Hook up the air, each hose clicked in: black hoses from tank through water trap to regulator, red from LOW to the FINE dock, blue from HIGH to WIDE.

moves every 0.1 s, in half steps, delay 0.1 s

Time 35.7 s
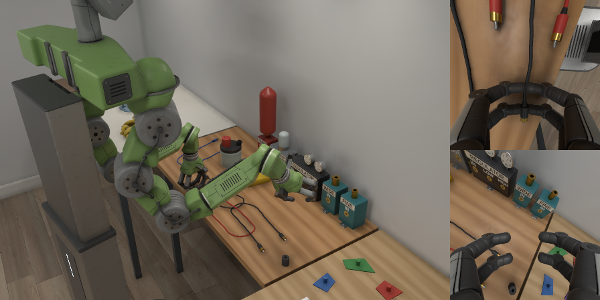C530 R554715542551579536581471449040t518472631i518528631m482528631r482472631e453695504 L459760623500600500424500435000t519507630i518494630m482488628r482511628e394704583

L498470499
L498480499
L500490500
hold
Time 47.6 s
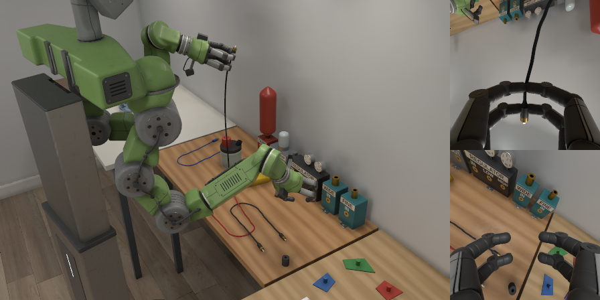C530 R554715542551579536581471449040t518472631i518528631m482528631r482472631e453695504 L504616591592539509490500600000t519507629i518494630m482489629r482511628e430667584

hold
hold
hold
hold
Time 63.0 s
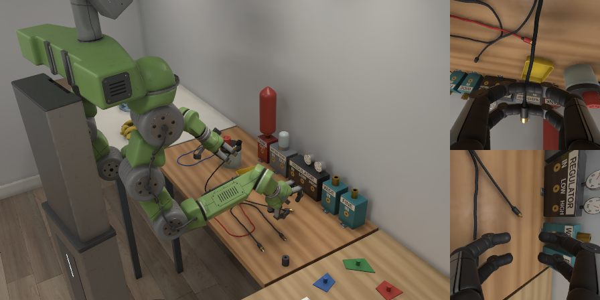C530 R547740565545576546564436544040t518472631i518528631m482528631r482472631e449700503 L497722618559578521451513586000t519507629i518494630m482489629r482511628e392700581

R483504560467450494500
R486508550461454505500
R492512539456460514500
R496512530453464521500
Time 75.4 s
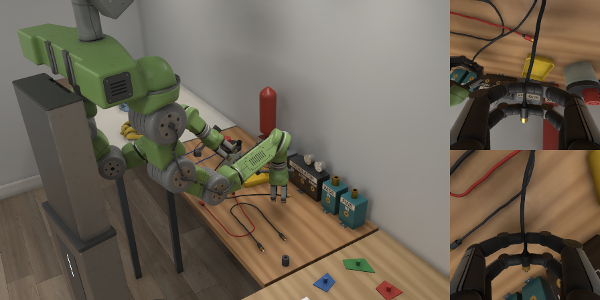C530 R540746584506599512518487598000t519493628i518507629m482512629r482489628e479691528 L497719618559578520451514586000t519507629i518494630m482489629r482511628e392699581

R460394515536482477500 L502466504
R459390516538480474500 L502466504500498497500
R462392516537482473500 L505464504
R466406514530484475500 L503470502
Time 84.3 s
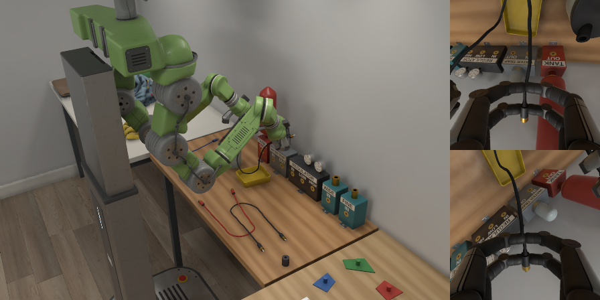C530 R549706619538577552499444583000t519495627i518505628m482512629r482489628e469696552 L527706653563576511464516592000t519507629i518494630m482489629r482511628e422697634

L500500503
hold
hold
hold
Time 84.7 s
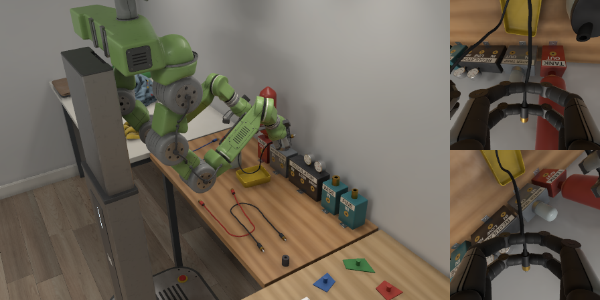C530 R550706620538577552499445583000t519495627i518505628m482512629r482489628e469696552 L527706653563577511464516592000t519507629i518494630m482489629r482511628e422697634

hold
hold
hold
hold
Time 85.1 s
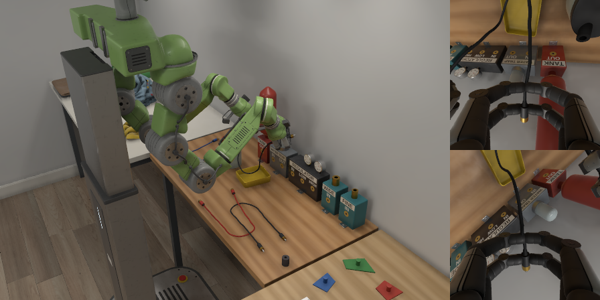C530 R550706620538577552499445583000t519495627i518505628m482512629r482489628e469696552 L527706653563577511464516592000t519507629i518494630m482489629r482511628e422697634

hold
hold
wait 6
Lt499479483
hold
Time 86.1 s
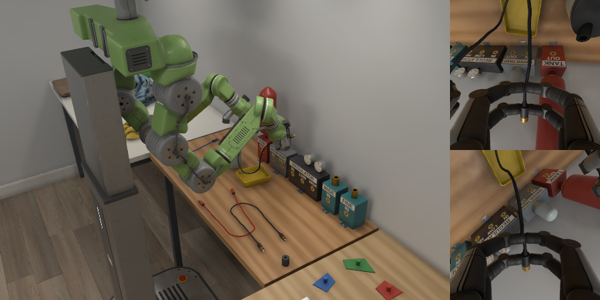C530 R550706620538577552499445583000t519495627i518505628m482512629r482489628e469696552 L527706653563577511464516592000t519507629i518494630m482489629r482511628e422697634

hold
hold
hold
hold
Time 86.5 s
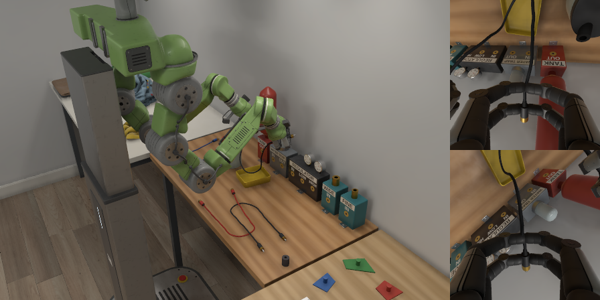C530 R550706620538577552499445583000t519495627i518505628m482512629r482489628e469696552 L527706653563577511464516592000t518507629i518494630m482489629r482511628e422697634

hold
hold
hold
hold
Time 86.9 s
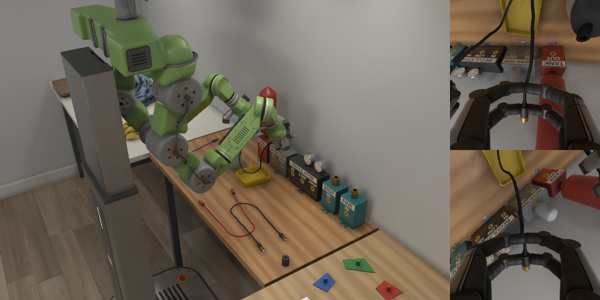C530 R550706620538577552499445583000t519495627i518505628m482512629r482489628e469696552 L527706653563577511464516592000t518507629i518494630m482489629r482511628e422697634

hold
R495510496498494496500 L498514499500498497500
R491522493495488491500 L496528499
R480526489491480485500 L471516508500494500500
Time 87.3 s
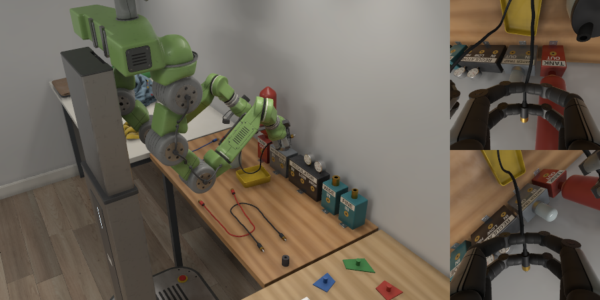C530 R550707620538577552497445583000t519495627i518505628m482512629r482489628e469697551 L527707653564576512464516592000t518507629i518494630m482489629r482511628e421697634

R467522490489472481500 L449500516502490504500
R444504494486462479500 L453518514508486522500
R427492496482456481500 L471546508515486542500
R425502494477456487500 L491568498518486555500
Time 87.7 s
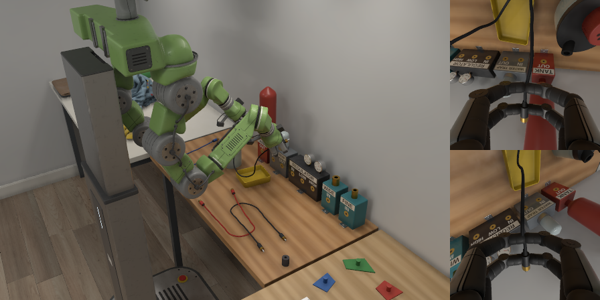C530 R542711618537576553473454584000t519495627i518505628m482512629r482489628e462698547 L520711656558580517457512590000t518507629i518494630m482489629r482511628e416697633

R436528488470460496500 L505580494519486556500
R463562479463472509500 L509582492521488557500
R487592472461486517500 L509582492521488557500
R501602470461496520500r500530476 L510584497519488553500
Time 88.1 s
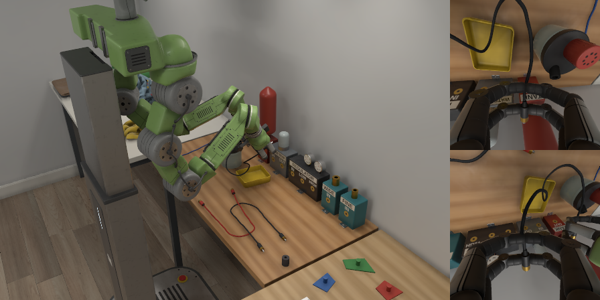C530 R529717615526585545448473581000t519495627i518505628m482512629r482489628e458698544 L518728655519592533450480584000t518507629i518494630m482489629r482511628e433693633

R504598472464500520500 L508584506517490549500
R501584488471500518500 L503572522511492537500
R502568504479500511500 L501556534506496525500
R500546516489500504500 L499540537500498513500
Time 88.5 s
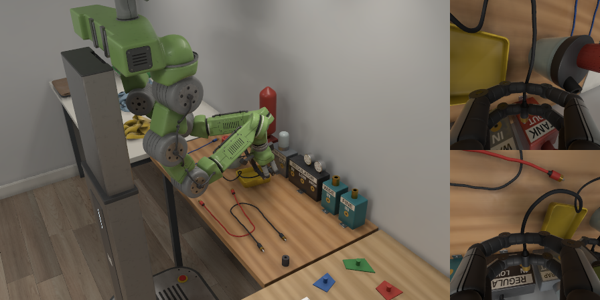C530 R530739609512597522449487585000t519495627i518505628m482512629r482489628e464698549 L520745657483588544456453577000t518507630i518494631m482488629r482511629e453688631

R499526520496500502500 L499526527499500504500
R497512513 L498512516t501478482
L499502504500500500500
hold
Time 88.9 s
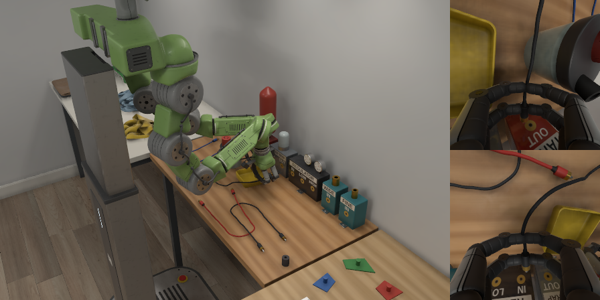C530 R530746612510598516449491586000t519495627i518505628m482512629r482489628e467699552 L519752663477586545459450576000t517507630i518494631m482488629r482511629e458687633

Lt501478481
Li500532469
R499498502
R499498504
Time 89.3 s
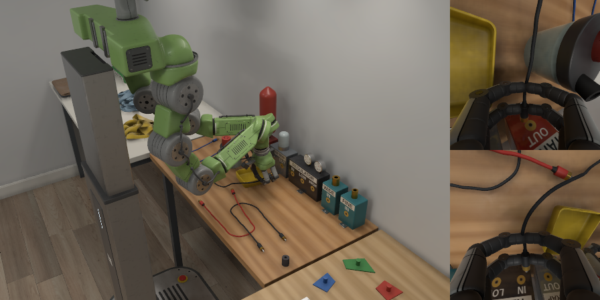C530 R530746612510598516449491586000t519495627i518505628m482512629r482489628e467699552 L520752663476586544459450576000t518507630i518494631m482488629r482511629e458687633

L498498503
R498498503
L499500502m500531475
hold
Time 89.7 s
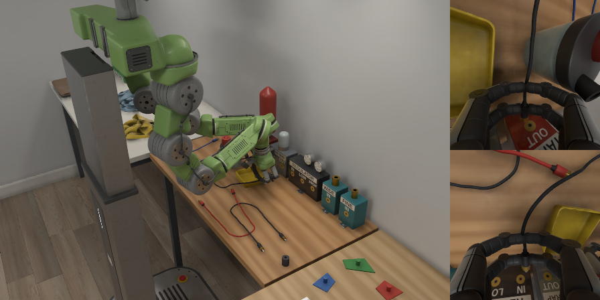C530 R530746612510598516449491586000t519495627i518505628m482512629r482489628e467699552 L520752664477586545459450576000t519506630i518494631m482488629r482511629e458687634

hold
hold
hold
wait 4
L498498506
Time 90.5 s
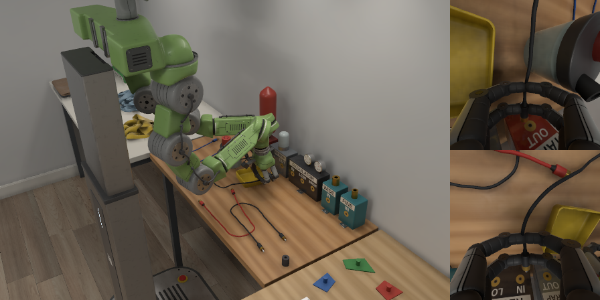C530 R530746613510598516449491586000t519495627i518505628m482512629r482489628e467699552 L520752664477586544459450576000t519506630i518494631m482488629r482511629e458687634

L497498513
L496500518
L496500518500500497500
L500500510
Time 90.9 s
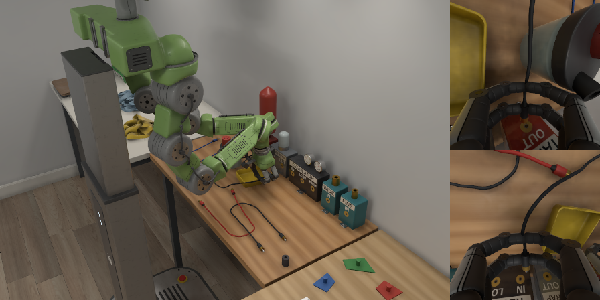C530 R530746613510598516449491586000t519495627i518505628m482512629r482489628e467699552 L519752667477586544459450576000t519506630i518494631m482488629r482511629e458687635

L502498504
L506498505
L509498507
L512496507
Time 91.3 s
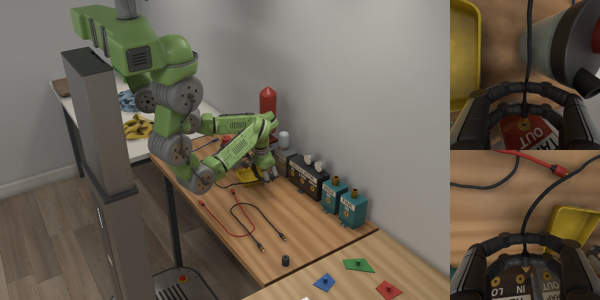C530 R530746613510598516449491586000t519495627i518505628m482512629r482489628e467699552 L521752668477587544458450576000t519506630i518494631m482488629r482511629e458687635

L511496506
L512494507
L515492510
L520490511
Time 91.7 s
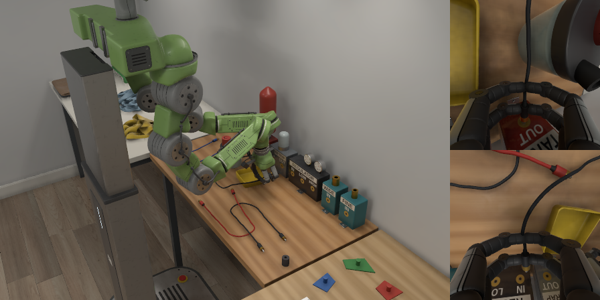C530 R530746612510598516449491586000t519495627i518505628m482512629r482489628e467699552 L522752669477587544458450576000t519506630i518494631m482488629r482511629e461686636

L523490513
L527488514
L526488513
hold
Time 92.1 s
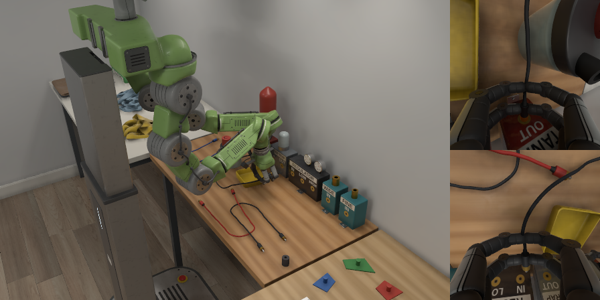C530 R530746612510598517449491586000t519495627i518505628m482512629r482489628e467699552 L524752670476587544458450576000t519506630i518494631m482488629r482511629e463684636

hold
hold
L515490510
L506492505
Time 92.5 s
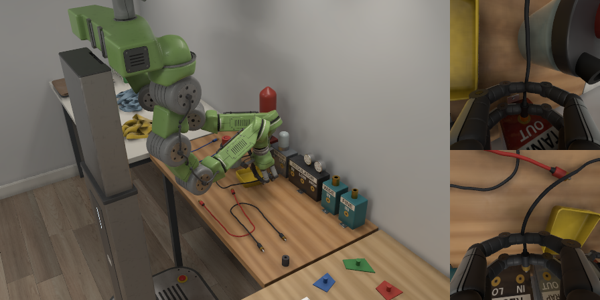C530 R530746612510598517449491586000t519495627i518505628m482512629r482489628e467699552 L524752670477587544458450576000t519506630i518494631m482488629r482511629e464684637

L498496499
L492498497
L491498495500500500500
hold
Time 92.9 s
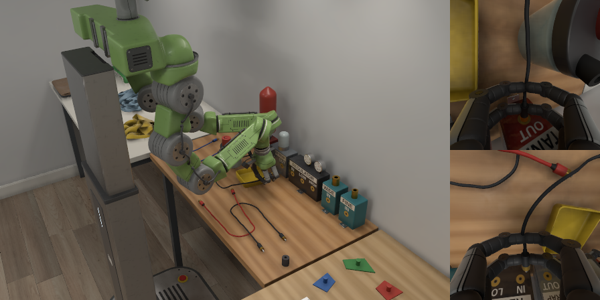C530 R531746613510598516449491586000t519495627i518505628m482512629r482489628e468699552 L523752670478587545458450576000t519506630i518494631m482488629r482511629e461685636

hold
L494498498t499479482m500531475
Lt499487489i500523480m500523484r500478484
L495498496t499504498i500501494m500504497r500497497
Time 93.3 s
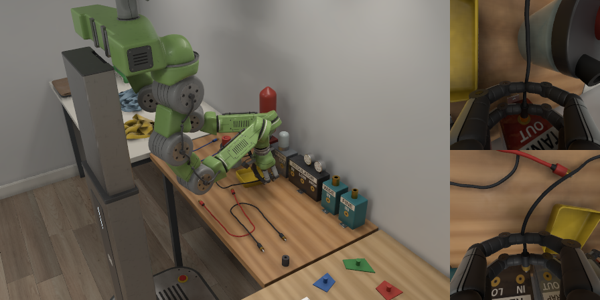C530 R531746613510598516449491586000t519495627i518505628m482512629r482489628e467699552 L523752670477587544458450576000t519507630i518494631m482488629r482511629e461685636

L495496496t500516500i500484499m500489501r500512501
Lt500518501i500480500m500486501r500514501
Lt500515502i500481502m500486502r500515502
Lt500505501i500492501m500494501r500506501
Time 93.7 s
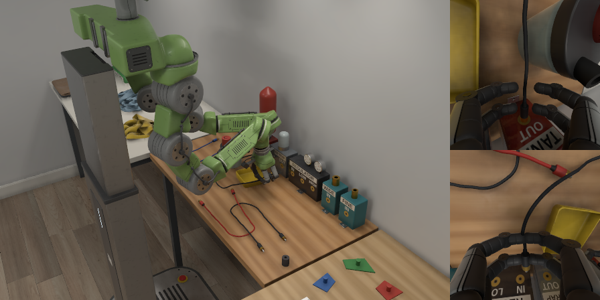C530 R530746613510598516449491586000t519495627i518505628m482512629r482489628e467699552 L523752669477587544458450576028t518523630i518479630m482478630r482522630e461685636

hold
Lt500498500i500501500m500501500r500499500
Lr500499500
hold
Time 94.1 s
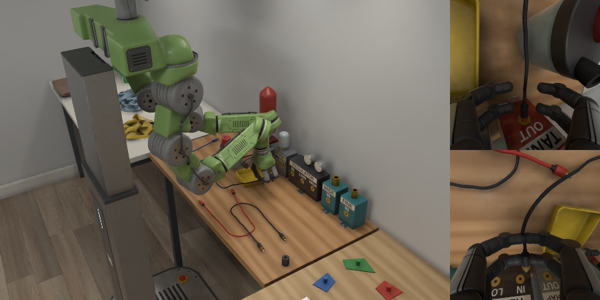C530 R530746613510598516449491586000t519495627i518505628m482512629r482489628e467699552 L523752669477587544458450576034t518525631i518475630m482475631r482525631e461685636

L498496499
L500484490
L505468481
L505444471497500495500
R498498503 L504424470494502485500
